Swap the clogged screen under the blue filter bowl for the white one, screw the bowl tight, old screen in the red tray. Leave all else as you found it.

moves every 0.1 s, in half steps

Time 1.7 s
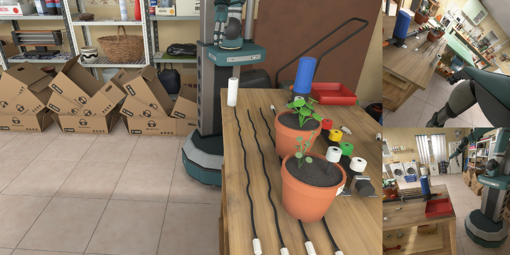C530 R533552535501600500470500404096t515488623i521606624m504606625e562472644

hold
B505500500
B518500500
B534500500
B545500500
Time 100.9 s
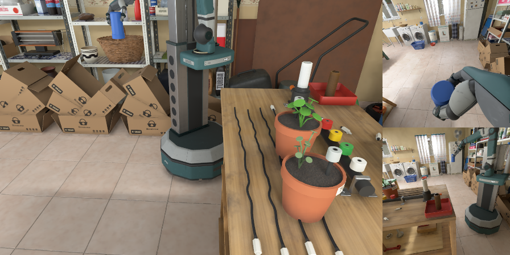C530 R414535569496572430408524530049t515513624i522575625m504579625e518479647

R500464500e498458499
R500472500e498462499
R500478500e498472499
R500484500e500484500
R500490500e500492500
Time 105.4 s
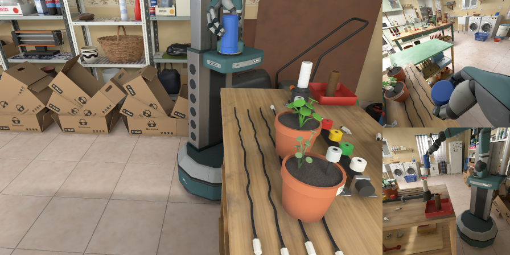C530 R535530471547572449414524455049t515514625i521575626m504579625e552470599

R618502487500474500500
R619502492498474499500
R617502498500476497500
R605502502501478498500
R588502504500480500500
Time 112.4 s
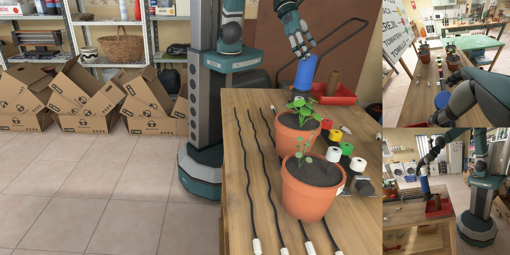C530 R598546465562575478447520418082t516499624i521595625m504596626e557472582

R509456494502430563500
R512472494500420564500
R512478497502416563500
R512484497501414560500
R514488498501412557500
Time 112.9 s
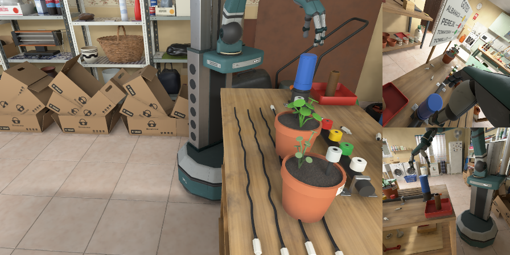C530 R598537465510599508513506401082t516499624i521595625m504596626e560475573

R514490501503410554500
R512492504503408551500
R511494505502406548500
R510494507503404547500
R507494507504404542500
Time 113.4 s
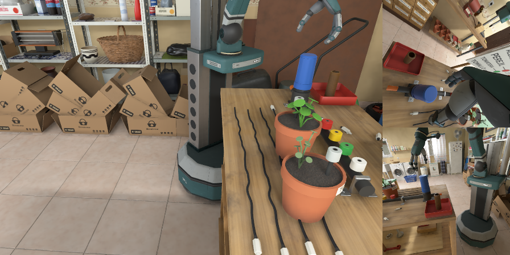C530 R599534465459591494577531444082t516499624i521595625m504596626e566479565

R504496508504404540500
R501496508505402538500
R500496507507402535500
R497496508508400533500
R494496508508400530500
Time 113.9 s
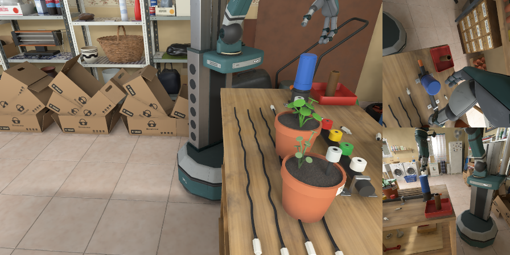C530 R599533466452577458580558516082t516499624i521595625m504596626e569481562

R491496506510400527500
R490498503512400524500
R490500500513398519500
R490510500514402515500
R488526499513410512500
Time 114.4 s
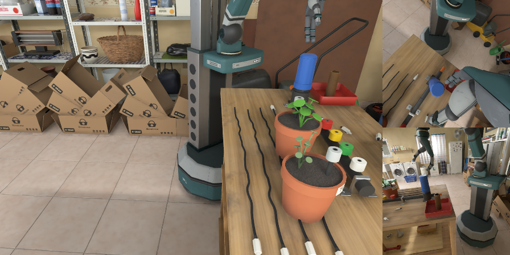C530 R599532466490576435518565574082t516499624i521595625m504596626e569482560

R492554497513432507500
R498584499506468502500
R500592500
R499578502500500500500
R499556502
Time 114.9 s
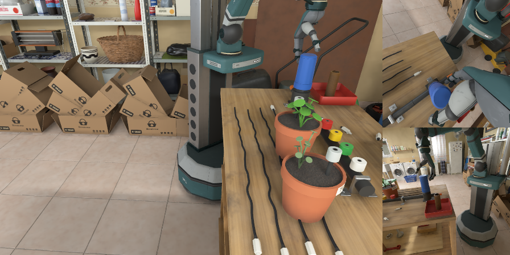C530 R598553466511580441485560578082t516499624i521595625m504596626e569483558

R500540500
R500522500
R500508500
hold
hold
R500500500t500505500i500495500m500495500
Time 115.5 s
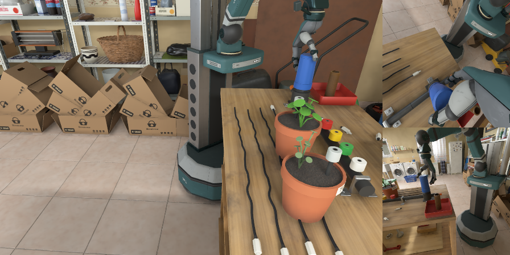C530 R598558466511580441485560578082t516499624i521595625m504596626e569483557

hold
Rt500505500
Rt499499500i500495500m500495500
Ri500495500m500495500
Ri500495500m500495500
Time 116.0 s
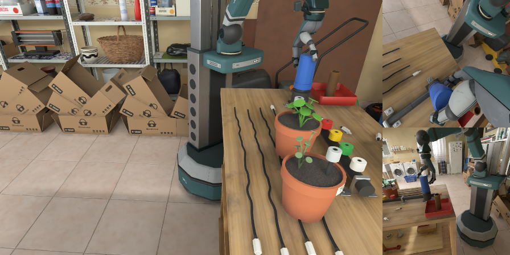C530 R598558466511580441485560578072t515501624i521587625m504588626e569483557

Ri500495500m500495500
Ri500495500m500495500
Ri500500499m500495500
Ri500501500m500495500
Rt500505500i500498500m500499499
Rt500508500i500495500m500498499
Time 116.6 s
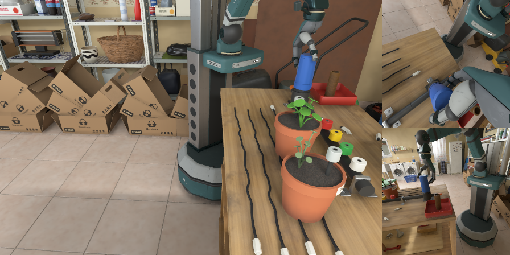C530 R598558466511580441485560579069t515500624i521585625m504583626e569483557

R500500500500504500500m500497499
R503500500500524500500t500508501i500494500m500495500
R506500499500548500500t501510501i500493500m500494500
R508500499500578500500t501511501i499492500
R511502495498602499500t502512500m500493499
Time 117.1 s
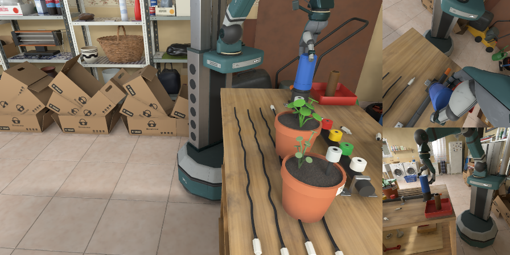C530 R599558466484580442521560578066t514503625i521583625m504584626e571485555

R510502493498612499500
R509502491498614499500t502514500i500491499m500492498
R505502489498612499500
R504502488498612499500t502516500i500489499m500491498
R501502486498612499500
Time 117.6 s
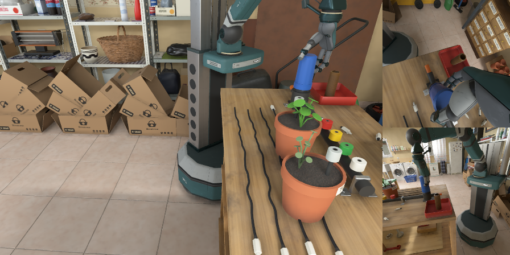C530 R600558466442580485577560520065t514503624i521582625m504584625e575492547

R498502486500614500500t503518500i499488499m500490499
R494502488500614500500
R491502489500614500500
R487502491500614500500
R486504492500614500500
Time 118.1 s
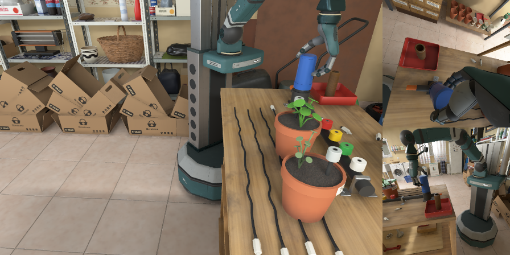C530 R600558464459580543555560442064t515504625i521583625m503584625e574498540

R484504496500614500500
R483502500503614500500
R483502503503612500500
R484504506503612500500
R484504508503614500500
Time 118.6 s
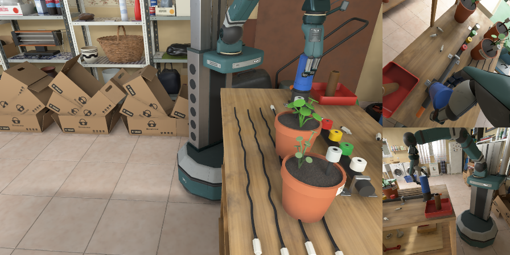C530 R598558464518580556476559423064t516504625i521583625m503583626e569494543

R487504511503614500500t499518499i499487499m501490498
R489504512503614500500
R492504514503614500500
R496502516503612500500
R497502518503612500500
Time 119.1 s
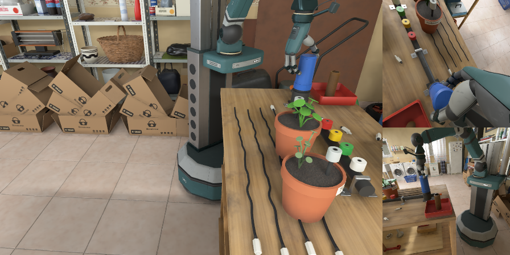C530 R597559464558580517424560475064t515504624i521582625m504583625e565486551

R501502516503612500500
R504502515503614500500
R507502515502612501500
R509502511500608500500
R509502509500590500500
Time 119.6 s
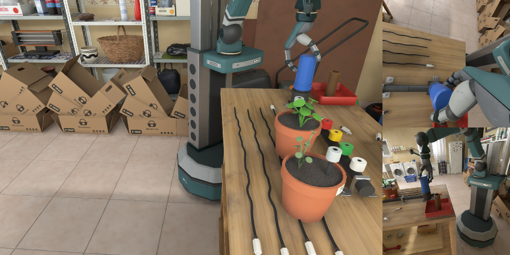C530 R598559466541580456446560559064t515504624i521582625m504583625e567483557

R508502506500566500500
R505502504498534499500
R502502501
hold
R501502498498500499500
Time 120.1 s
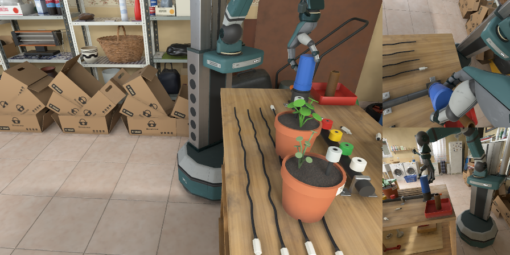C530 R598559466530580449460559570064t515503624i521582625m504583625e568483557

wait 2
Rt500514500i500491499m501494499
Rt500505500i500497500m500498500
Rt500499500i500501500m500501500
Rt500497500i500503500m500503500
Rt500495500i500505500m500506500
Rt500495500i499511500m500510500
R500500500t500497500i499511500m500508500
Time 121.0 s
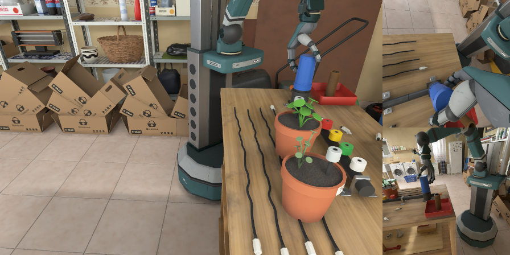C530 R598559466530580448460560569079t515497624i521591625m504590625e568483557

Rt500503500i500506500
R500498500500492500500i501500500m500501500
R495500496500452500500i500498500
R491500491500410500500t500501500
R491500491500392500500
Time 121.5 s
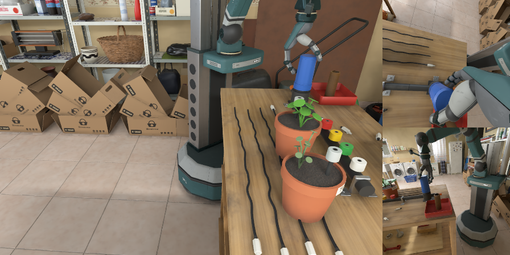C530 R598559466550580466434560545078t515500624i521593625m504593625e567483557

R495500489500388500500
R497500488500388500500
R499500487500386500500
R503500490498386499500
R505500489498388499500
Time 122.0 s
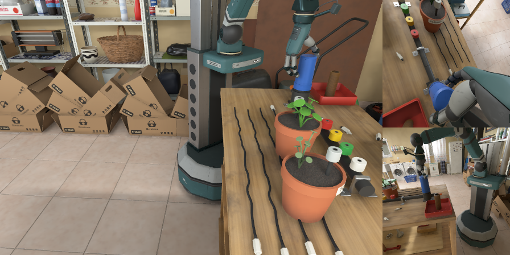C530 R598559465556580521425560472078t515500624i521593625m504593625e566487550

R507500490500388500500
R509502491500388500500
R511502495500388500500
R512500497498388499500
R511500498500388500500
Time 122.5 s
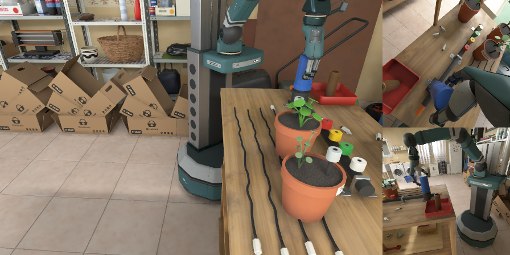C530 R598559464503580560496560420078t515500624i521593625m504593625e569494542

R512500501500386500500
R512500504500388500500
R510498507500388500500
R509500509500388500500
R507500510500386500500
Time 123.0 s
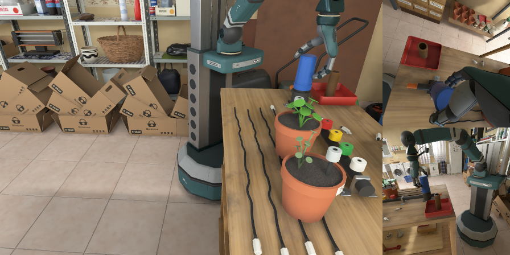C530 R599559465453580537563560451078t515500624i521593625m504593625e574497541

R505500514500386500500
R502500514500388500500
R499498512500388500500
R497500510500388500500
R495500511502388501500
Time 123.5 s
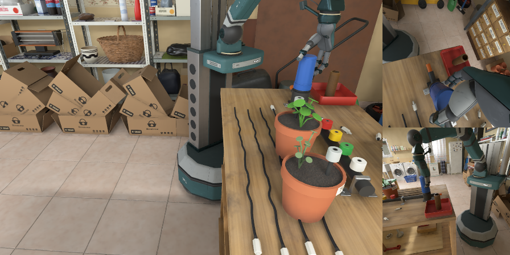C530 R599559466448580470570560539078t515500624i521593625m504593625e574491548

R493500510502388501500
R490500507500388500500
R488498506500388500500
R488498503500388500500
R490500500500394500500
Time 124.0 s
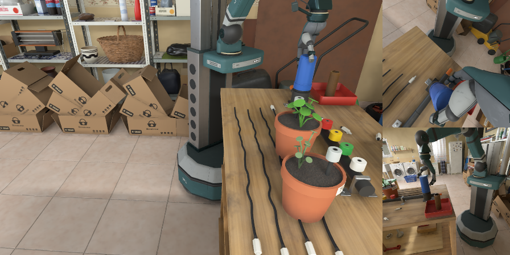C530 R598559466499580440501560580078t515500624i521593625m504593625e570484556

R493500500500434500500
R497500500500476500500
hold
hold
Rt500502500i500495500m500495500
hold
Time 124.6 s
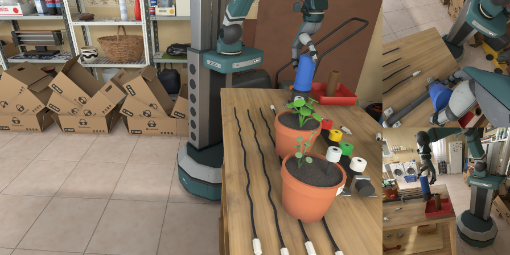C530 R598559466511580441485560578077t515500624i521592625m504592625e569483557

Ri500495500m500495500
Ri500495500m500495500
R500500500i500495500m500495500
Ri500495500m500495500
Ri501500500m500495500
Rt500506501i500498500m500499500
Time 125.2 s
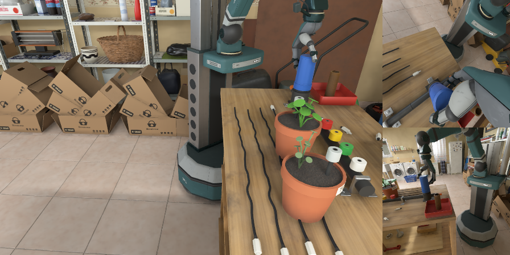C530 R598559466511580441485560578069t515501624i521585625m504584625e569483557

Rt500514501i500494500m500497500
Rt501521500i499489499m500495499
R500500500500504500500t501521499i500487499m500493498
R503500500500524500500
R506500499500548500500m501492499
R508500499500578500500
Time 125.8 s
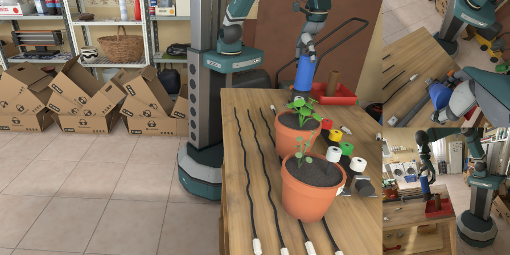C530 R598559466495580441505559580065t514505624i522584625m504585625e570484556

R511502498498602499500i499488499
R511502495497612500500
R510502493497612500500
R508502489497614500500
R504502488497614500500
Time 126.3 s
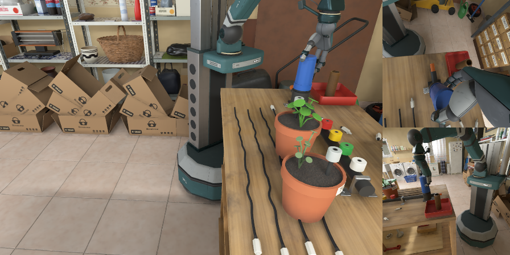C530 R599559466446580474571560536065t514505624i522584625m504585625e574491548

R502502487497614500500t504519500
R498502486497614500500
R495502486498614499500
R493504490498614499500
R490504490500614500500
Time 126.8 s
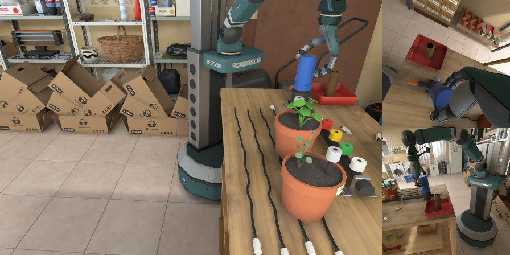C530 R599559464451580533566560454065t515505625i522584625m504585625e574497541

R489502492502614501500
R486504495502614501500
R485504497500614500500
R486504499502614501500
R485502504503614500500
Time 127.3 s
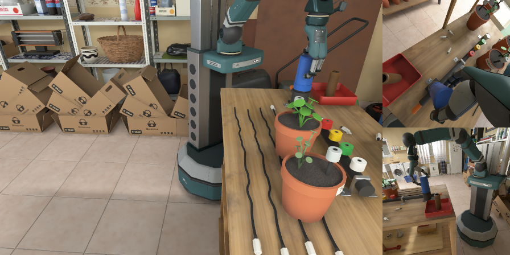C530 R598559464506580559492560420065t516505625i522584625m504585625e570495541

R486502505503612500500
R489502509503612500500
R490504510503614500500t500518499i498487499
R492504511503614500500
R495504514503612500500
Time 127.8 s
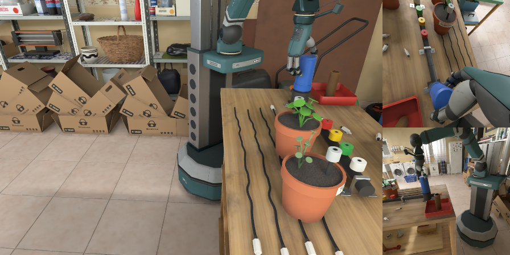C530 R598559465555580523427560468065t516505624i521584625m504585625e566488549

R497504515503612500500
R499502514503612500500
R502502514503612500500
R506502512500612500500
R507502510500610500500
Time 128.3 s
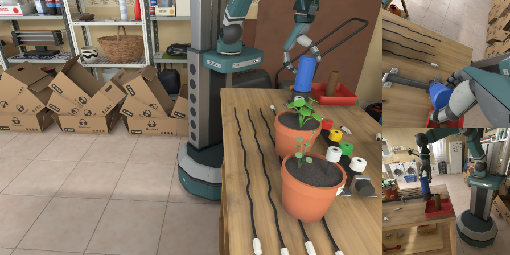C530 R598560466552580469431560541065t516504624i521584625m504584625e566483556

R507502507500590500500
R506502505500564500500
R503502502498534499500
hold
R500502500498502499500
